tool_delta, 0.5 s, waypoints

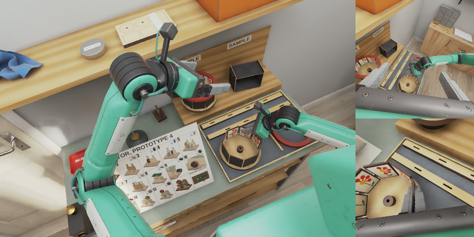R 190 874 504, -58 77 27, 42 0 91, 3. L 22 403 391, 68 56 47, 62 -9 -78, 110. Base. Camera 958, -11 82 56, 99 13 0

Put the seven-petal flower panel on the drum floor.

R499500501500500500519 L500500500 B500500500
